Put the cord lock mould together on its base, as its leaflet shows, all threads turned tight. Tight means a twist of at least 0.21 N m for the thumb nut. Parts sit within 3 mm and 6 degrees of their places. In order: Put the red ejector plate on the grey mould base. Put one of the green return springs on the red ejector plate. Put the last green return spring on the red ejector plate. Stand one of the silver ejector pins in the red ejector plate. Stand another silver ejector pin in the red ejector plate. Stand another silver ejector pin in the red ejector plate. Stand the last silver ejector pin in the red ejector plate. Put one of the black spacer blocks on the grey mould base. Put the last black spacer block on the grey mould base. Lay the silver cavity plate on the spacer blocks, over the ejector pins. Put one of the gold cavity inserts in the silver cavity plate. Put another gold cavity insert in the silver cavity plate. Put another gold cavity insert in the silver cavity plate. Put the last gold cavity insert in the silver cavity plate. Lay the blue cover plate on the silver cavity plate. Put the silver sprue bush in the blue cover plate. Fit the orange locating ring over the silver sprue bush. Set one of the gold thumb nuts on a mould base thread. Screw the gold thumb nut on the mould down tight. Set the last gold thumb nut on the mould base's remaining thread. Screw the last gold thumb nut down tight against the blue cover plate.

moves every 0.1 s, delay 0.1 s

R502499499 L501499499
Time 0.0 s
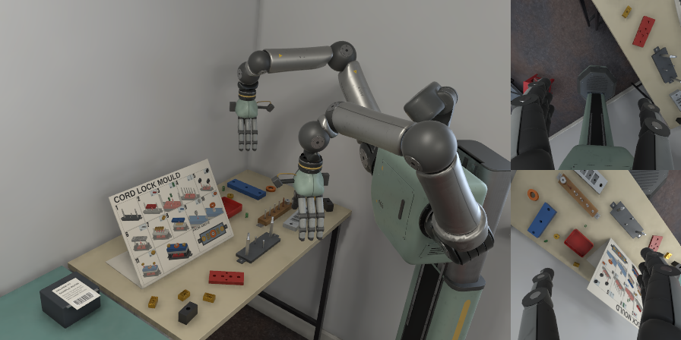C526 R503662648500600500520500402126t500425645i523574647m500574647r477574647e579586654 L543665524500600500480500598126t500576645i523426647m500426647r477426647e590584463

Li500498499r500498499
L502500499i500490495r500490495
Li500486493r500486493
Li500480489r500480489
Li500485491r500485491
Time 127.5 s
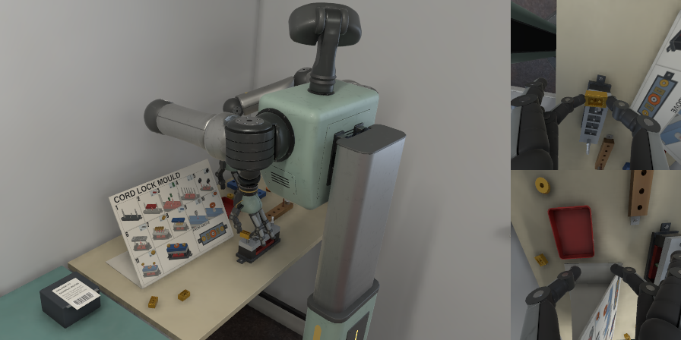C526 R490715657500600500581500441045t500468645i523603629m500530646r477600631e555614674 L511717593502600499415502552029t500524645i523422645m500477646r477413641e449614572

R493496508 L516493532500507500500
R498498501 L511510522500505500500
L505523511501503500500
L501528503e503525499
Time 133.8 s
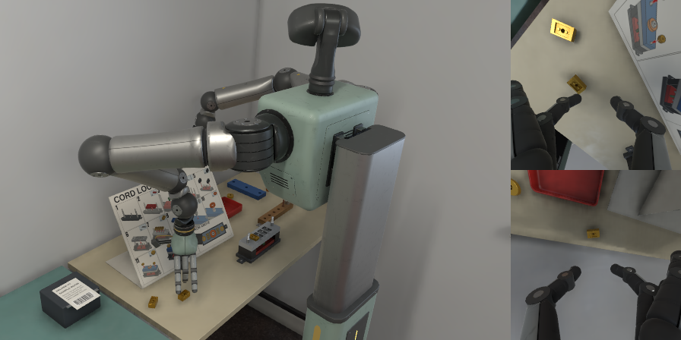C526 R453716673476597506466497406045t500468645i523603629m500530646r477600631e539614667 L460737550501600498484503599043t500531645i523398629m500470647r477398629e419623510

R502544500 L465505462500516500500e509497444
R501541500 L468505466500514500500e511498451
R501530500 L477504475500510500500
R502518500 L486501485500507500500
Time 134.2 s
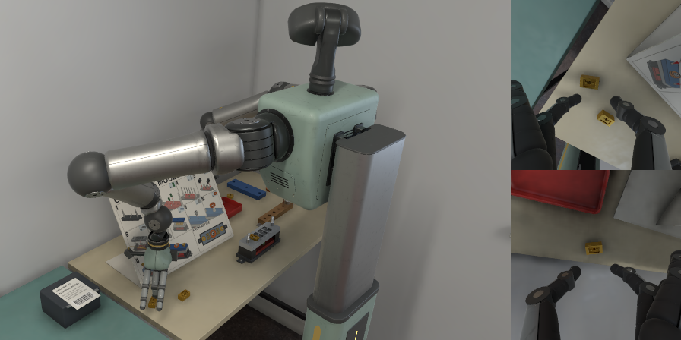C526 R453735673476597506466497406045t500468645i523603629m500530646r477600631e535626662 L445739535500600497505503600043t500531645i523398629m500470647r477398629e422622484

R502510500 L494500493
R502506500 L500499499500501501500
R502503500
hold
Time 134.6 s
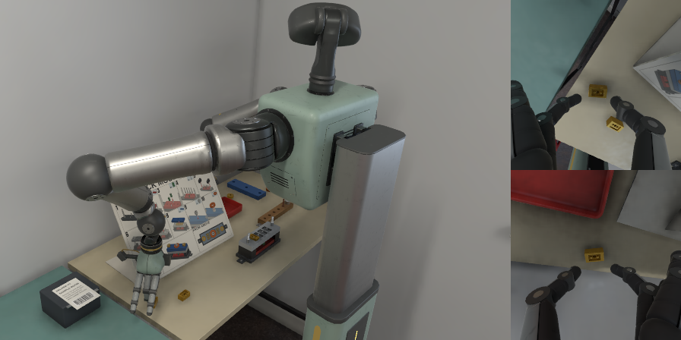C526 R453739673476597506466497406045t500468645i523603629m500530646r477600631e534630660 L442739532499600497510503599043t500531645i523398629m500470647r477398629e423621479

hold
hold
L501499500
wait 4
R502498501 L502499501
R503498501
hold
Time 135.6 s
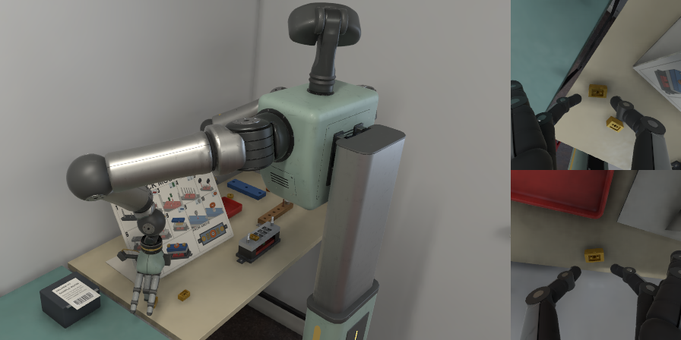C526 R453739673476597506466497406045t500468645i523603629m500530646r477600631e534630660 L442740532499600497510503599043t500531645i523398629m500470647r477398629e423621479

hold
hold
R502508499
R502516499t500502500m500499500r500502498
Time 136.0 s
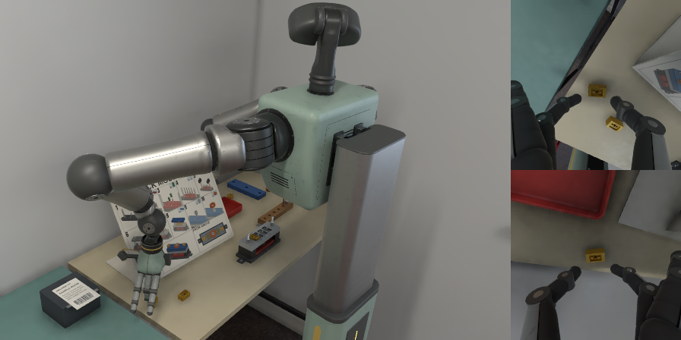C526 R453739673476597506466497406045t500468645i523603629m500530646r477600631e535630661 L442739532499600497510503599043t500531645i523398629m500470647r477398629e423621479

R502518499t500505500m500495500
R502514500t500505500m500492500
R502507500500500501500t500505500m500495500
R502502500t500505500m500495500
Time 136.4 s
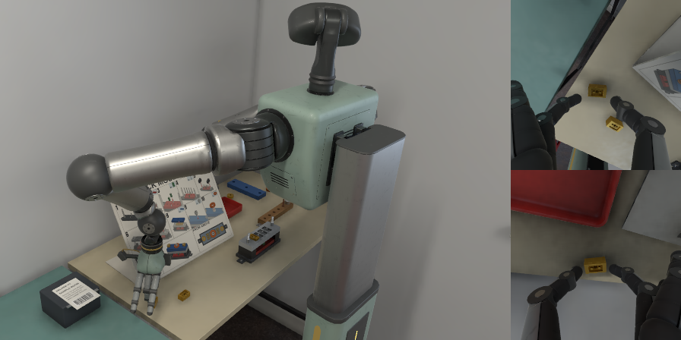C526 R453746673476597506466497406038t500471645i523603629m500526646r477600632e533635657 L442740532499600497510503599043t500531645i523398629m500470647r477398629e423621479

R502499500t500505500m500496500
Rt500501500m500499500
Rt500504499i500498502m500494498r500502498
Rt500507498i500494505m500489497r500498501
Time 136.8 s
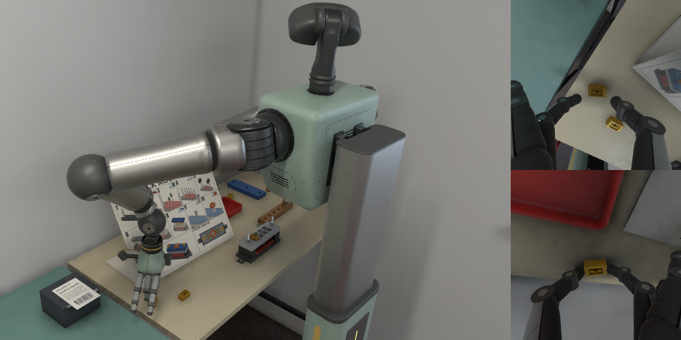C526 R454747673475597506466497406032t500474645i523603629m500524647r477600632e533635658 L442739532499600497510503599043t500531645i523398629m500470647r477398629e423621479

R502498500m500489496r500495504
R502491500t500508498i500494505m500488497r500494505
R501481500i500494505r500495503
R501469500i500494505r500497502
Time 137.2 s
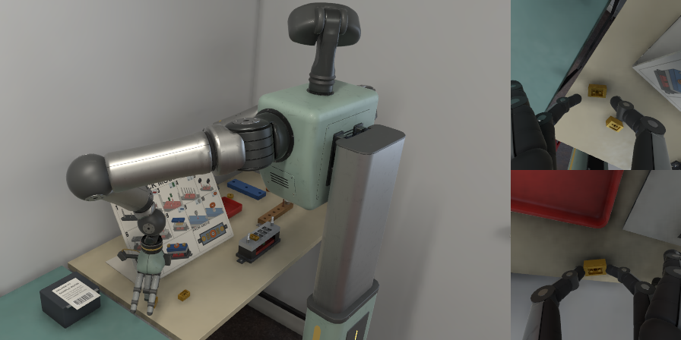C526 R454744673476597506466497406030t500475645i523597634m500522646r477592638e534634658 L442740532499600497510503599043t500531645i523398629m500470647r477398629e423621479

R502459499i500493505
R501454500i500493504r500495503
R501455500e502471509
R501455500i500495503e504472508
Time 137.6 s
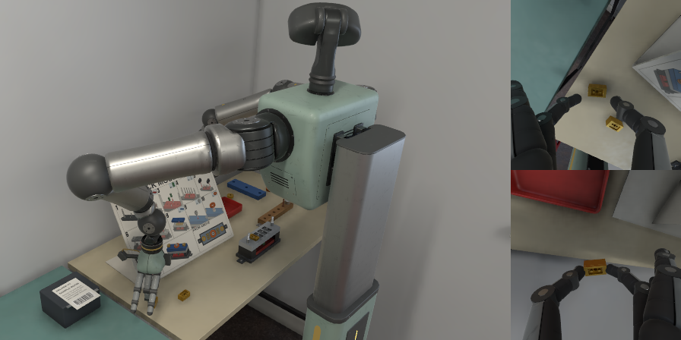C526 R453725673475597506466497406030t500475645i523587640m500522647r477587641e538621665 L442740532499600497510503599043t500531645i523398629m500470647r477398629e423621479

R502455499i500494503r500496502e505476507
R502454500i500493503e503475505
R501454500i500496502r500497502
R501456500i500496502r500497502
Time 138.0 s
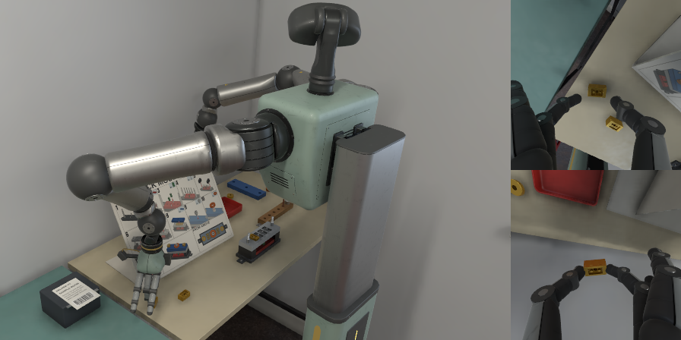C526 R454707673475597506466497406030t500475645i523581644m500522647r477584643e541612668 L442739532499600497510503599043t500531645i523398629m500470647r477398629e423621479

R502456500
R501454500i500497501r500499500
R504456499
R511461495498498501500
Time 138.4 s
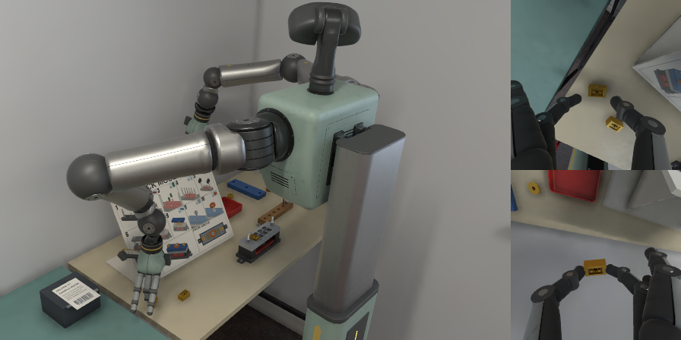C526 R454688673475597506466497406030t500475645i523578645m500522647r477581644e543602669 L442740532499600497510503599043t500531645i523398629m500470647r477398629e423621479

R520470490497496502500r500498500
R531480484495495503500
R540490479494493505500r500497501e544499517
R547498474494490505500
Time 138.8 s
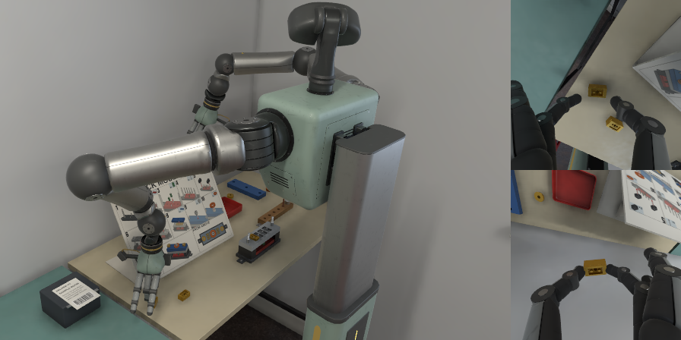C526 R466677665470595498474490404030t500475645i523577645m500522647r477579644e560597676 L442740532499600497510503599043t500531645i523398629m500470647r477398629e423621479

R549502471494488505500
R548510470496484504500
R542519470498481502500
R537528470501477500500
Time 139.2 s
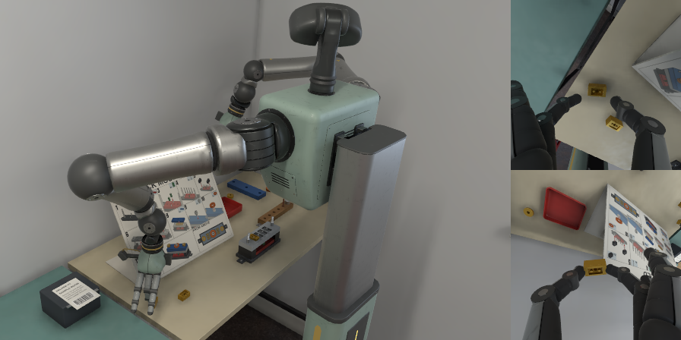C526 R483680654466593487494484401030t500475645i523577645m500522647r477578645e576600679 L442739532499600497510503599043t500531645i523398629m500470647r477398629e423621479

R530532471503476500500e508510501
R528535471503475499500
R528535472503475499500
R529536473503475500500
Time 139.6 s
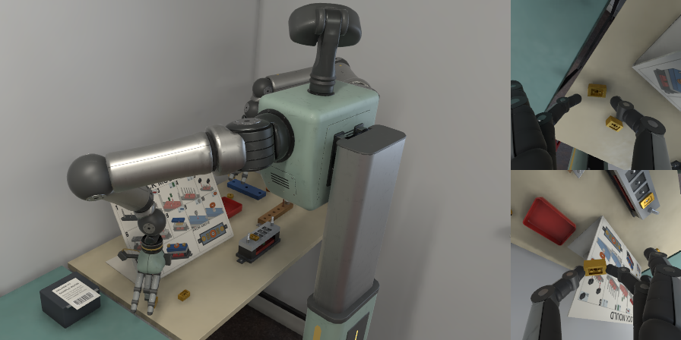C526 R496694640473594480530488405030t500475645i523577645m500522647r477578645e582605680 L442740532499600497510503599043t500531645i523398629m500470647r477398629e423621479

R528535473502475500500
R529536472501474500500
R528535473501475501500
R527534474501477501500e492515498
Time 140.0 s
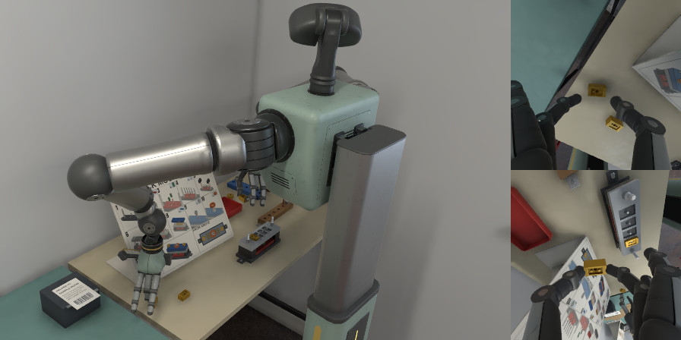C526 R509712627483595474567492426030t500475645i523577645m500522647r477578645e581615679 L442739532499600497510503599043t500531645i523398629m500470647r477398629e423621479

R527532475501479501500
R528528478503486501500
R528524481505494501500
R523516487505499500500
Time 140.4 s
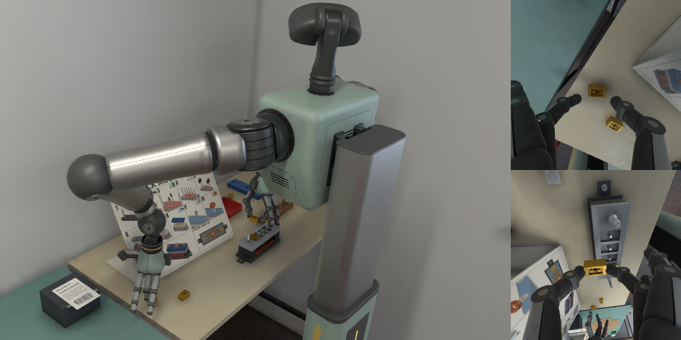C526 R519724618488596474581494442030t500475645i523577645m500522647r477578645e579620679 L442740532499600497510503599043t500531645i523398629m500470647r477398629e423621479

R515508493503501500500
R508504497502502500500
R505503498
hold
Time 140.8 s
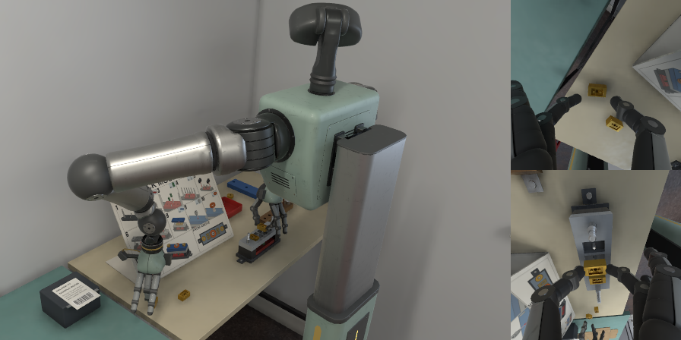C526 R524728615487597479580497440030t500475645i523577645m500522647r477578645e580624678 L442739532499600497510503599043t500531645i523398629m500470647r477398629e423621479

hold
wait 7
R501500500
R501502500
R501502500
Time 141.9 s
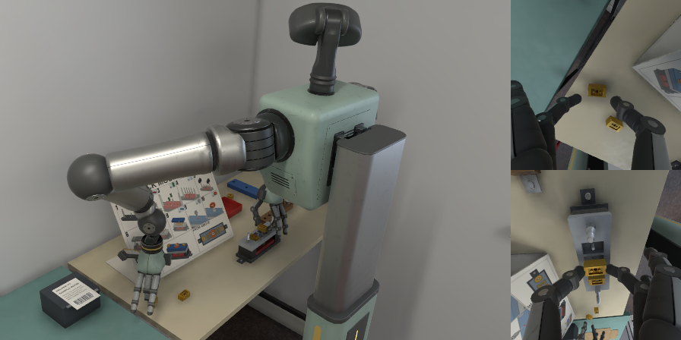C526 R524729615487597479580497440030t500475645i523577645m500522647r477578645e580625678 L442739532499600497510503599043t500531645i523398629m500470647r477398629e423621479

R501502500499500501500
R501502500
R501502500
R500501500
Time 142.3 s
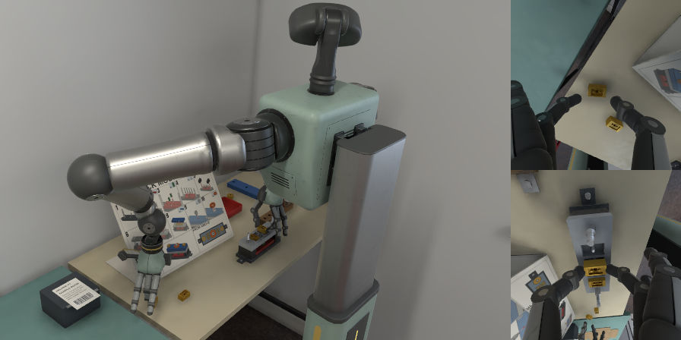C526 R525730615487597478580497440030t500475645i523577645m500522647r477578645e581626678 L442739532499600497510503599043t500531645i523398629m500470647r477398629e423621479

R500502500
R500502499
R501503499
R501503500
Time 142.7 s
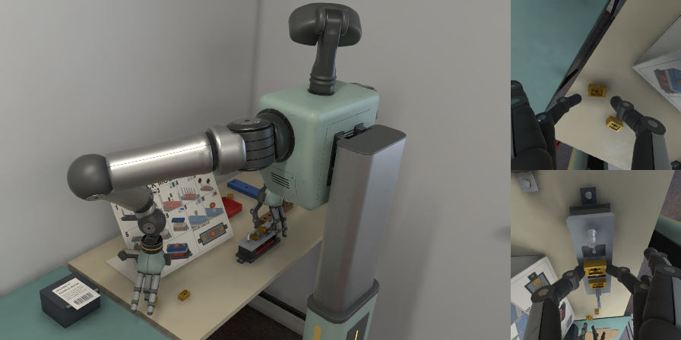C526 R524731615487597478580497440029t500475645i523577645m500522647r477578645e580626678 L442739532499600497510503599043t500531645i523398629m500470647r477398629e423621479

R501503500
R501499500
hold
hold
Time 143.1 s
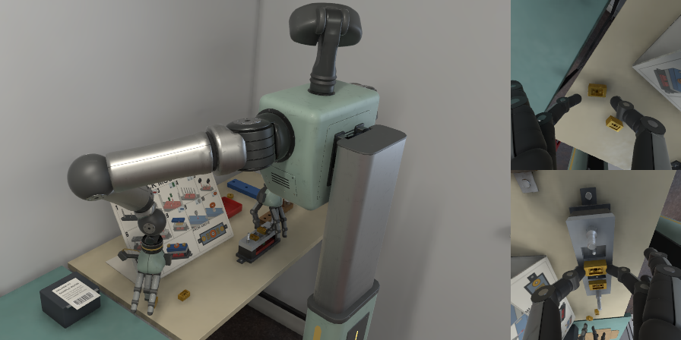C526 R524732615487597478580497440029t500475645i523577645m500522647r477578645e580627678 L442739532499600497510503599043t500531645i523398629m500470647r477398629e423621479

hold
hold
hold
Rt500506498m500491497 L501508500
R501499499t500502499m500497499 L502516500t500498500m500502500
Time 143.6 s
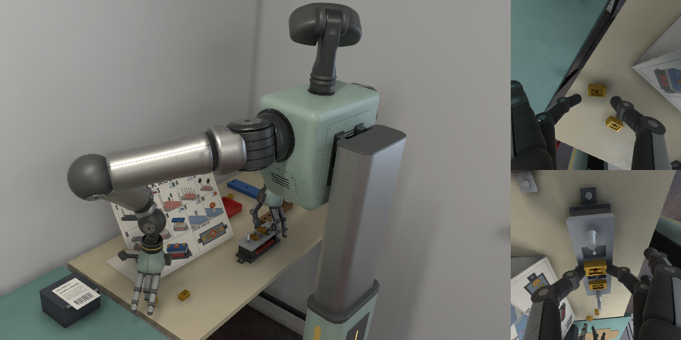C526 R524732615487597478580497440029t500475645i523577645m500522647r477578645e580627678 L442740532499600497510503599043t500531645i523398629m500470647r477398629e423621479

Rt500499500m500501500 L502517500t500495500m500505500
L501513500m500505500
Rt500499500m500501500 L501507499t500495500m500505500
Rt500499500 Lt500495500m500505500
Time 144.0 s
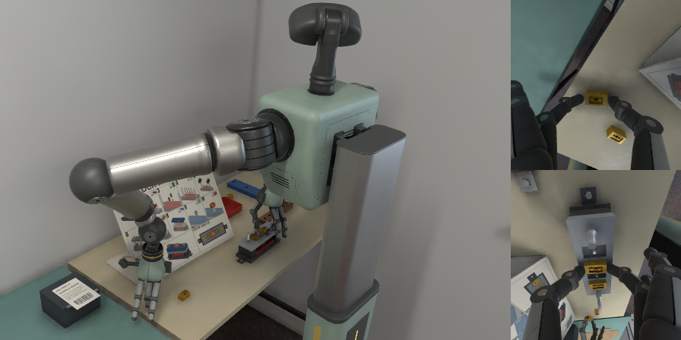C526 R524732615487597478580497440032t500474645i523577645m500524647r477578645e580627678 L442747532499600497510503599035t500527645i523398629m500475647r477398629e423625482

Rt500496500i500511494m500504500r500511494 Lt500495500m500505500
R501498500t500495500i500517491m500505500r500517491 Lt500497499m500504499
R501492500 Lt500495498i500502502m500508497r500504503
R501484501t500499500i500512492m500501500r500513491 Lt500493498i500506505m500512496r500506505
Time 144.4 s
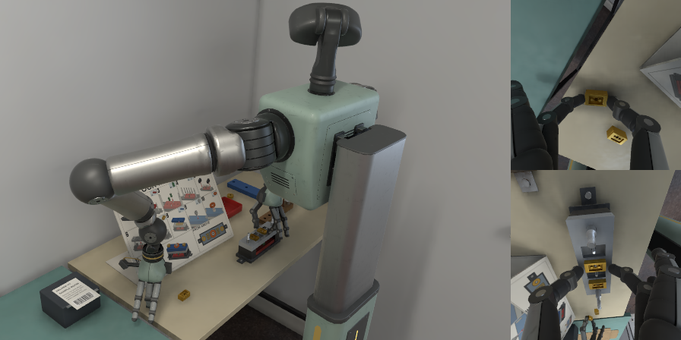C526 R524731615487597478580497440039t500471645i523589639m500528647r477591639e580626678 L443747532499600497510503599031t500525645i523398629m500477647r477398629e423625482

R501474503501500500500t500497500i500510492m500503500r500508494 Lt500493498i500508506r500506505
R501468507502500499500t500494500m500506500r500506495 Lt500492498i500507506r500506505
R501474519504500498500t500491500m500509500r500505496 Li500506505m500511497r500506505
R501484531506500497500t500489500i500503498m500511500 Li500507504r500507505
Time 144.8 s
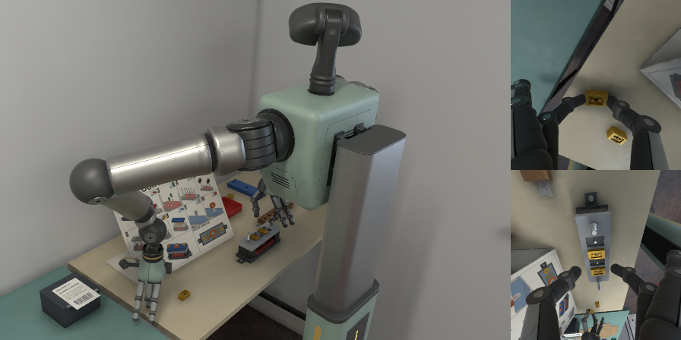C526 R525719619488597481580498440050t500466645i523601630m500533647r477601630e583618679 L443747532499600497510503599029t500525645i523406636m500478646r477405636e423625482

R502494543507500496500t500491500 Lr500507504
R501500552509500495500e502486501
R501503552510500495500e498488501 Lr500506504
R501505547509500496500i500501499 Lr500507504
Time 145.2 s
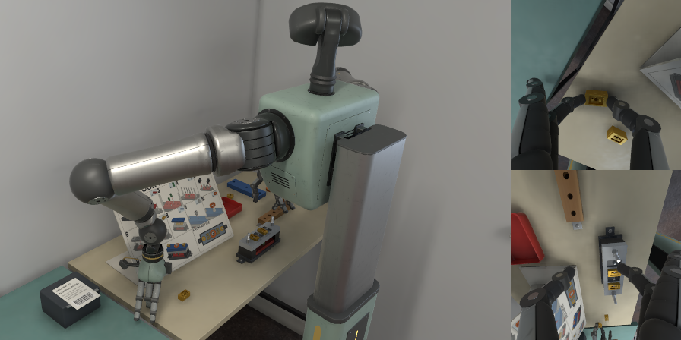C526 R525718637494599491580500440065t500458645i523602630m500541647r477602630e585614680 L443747532499600497510503599029t500525645i523416643m500478646r477413640e423625482

R502514536507500496500
R502523524505500497500 Lr500503501
R501525513503500499500 Lr500502501
R501520504 Lr500503501
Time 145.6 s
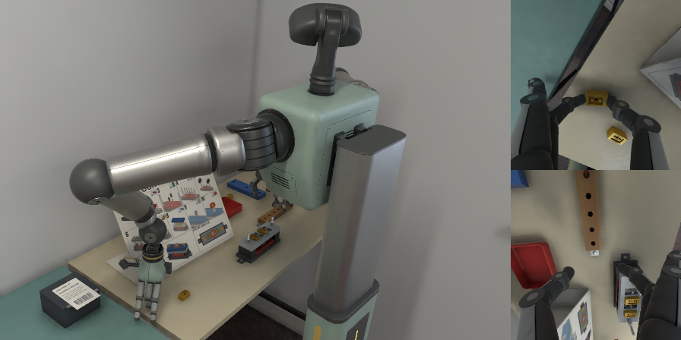C526 R526725652500600500580500440066t500457645i523601631m500541647r477602630e584614680 L443747532499600497510503599029t500525645i523416643m500478646r477419644e423625482

R502511500i500502498
R501503499
hold
hold
L502496501500499500500
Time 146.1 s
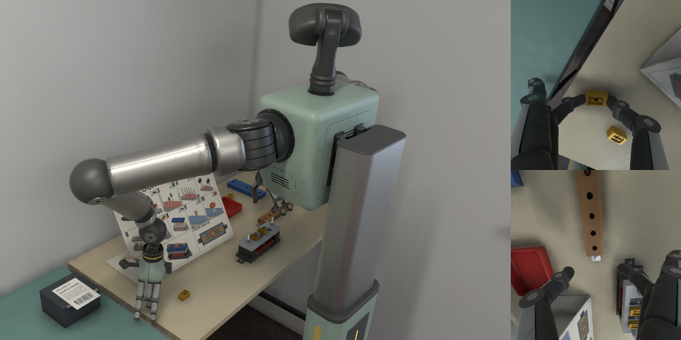C526 R526729652499600500580501440066t500457645i523601631m500541647r477602630e583617679 L443747532499600497510503599029t500525645i523416643m500478646r477422645e423625482

L504492504500498500500
L512490512500496500500
L521488521500492500500
L530485531500488500500
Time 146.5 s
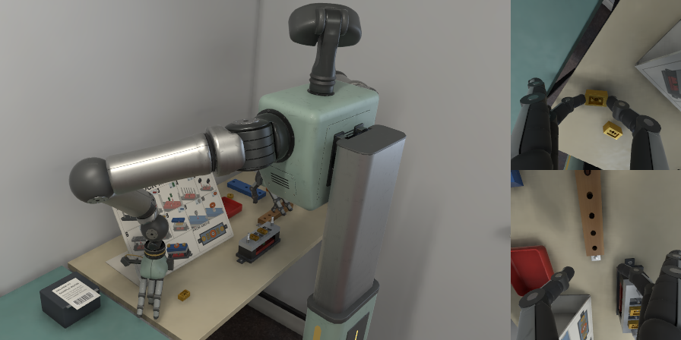C526 R526729652499600500580501440066t500457645i523601631m500541647r477602630e583617679 L446744536500600497505503600029t500525645i523416643m500478646r477422645e422626486

L536482538500486501500e492506548
L539481540500485501500e494506556
L540480541500485500500e498506559
L540481540500485500500e503507560
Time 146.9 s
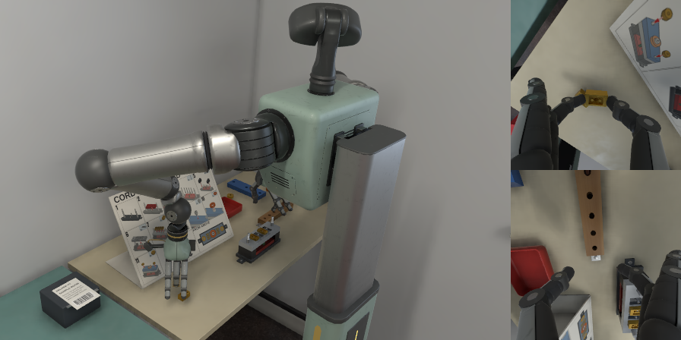C526 R526729653499600500580501440066t500457645i523601631m500541647r477602630e583617679 L460737550499600498487502599029t500525645i523416643m500478646r477422645e420628502

L539481540500484500500e507505561
L540481541500484500500e511496567
L540481540500484500500e515487568
L540481541500484500500e521479569
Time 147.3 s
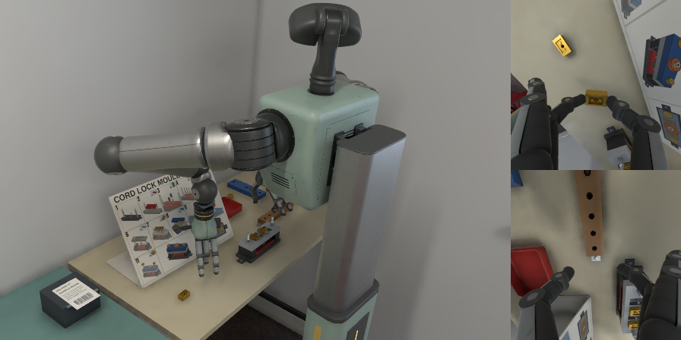C526 R526729653499600500580501440066t500457645i523601631m500541647r477602630e583617679 L477729567500600498464502593029t500525645i523416643m500478646r477422645e424629529

L540481541500484499500e526476564
L540480540500484499500e530479557
L539480539500485500500e532478551
L539480540500485500500e536480547
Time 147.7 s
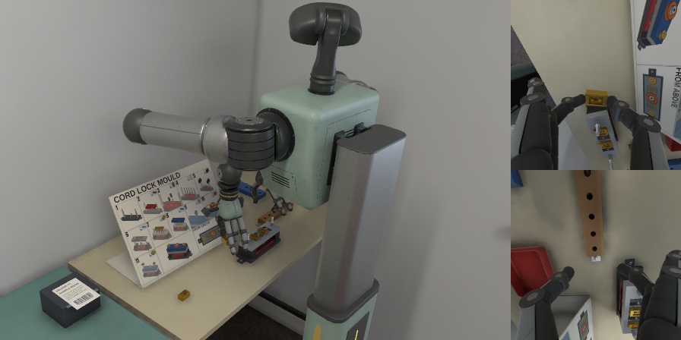C526 R526730653499600500580501440066t500457645i523601631m500541647r477602630e583617679 L495721585501600498443502582029t500525645i523416643m500478646r477422645e436620557

L537482538500485500500e535487538
R500499498 L536484535501486499500e532486531
L531489531501488499500e532485528
L524503524500490500500e528498521
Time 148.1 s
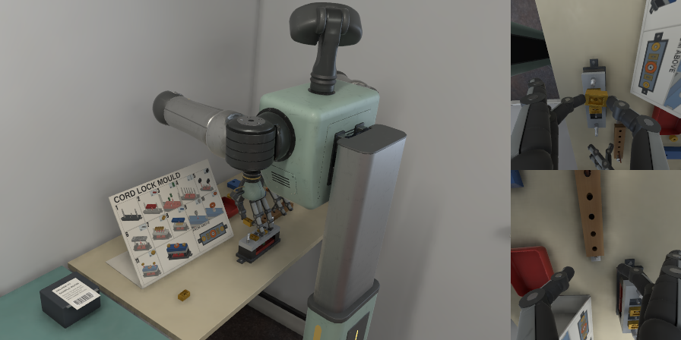C526 R527729653499600500580501440066t500457645i523601631m500541647r477602630e583617679 L512714602502600498427502568029t500525645i523416643m500478646r477422645e452612574

R500498499501500500500 L516517516500493500500e519514512
L508527507e510527504
L501528500
L500524498
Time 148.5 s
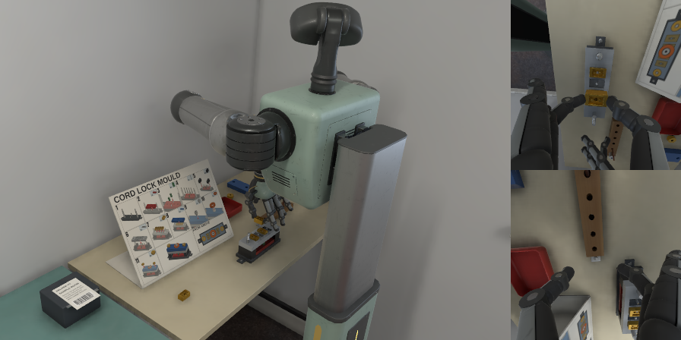C526 R527729653499600501580501440066t500457645i523601631m500541647r477602630e582617679 L520722610502600498420503560029t500525645i523416643m500478646r477422645e461619580

L500515498
L501509498
L501505499
L500502499
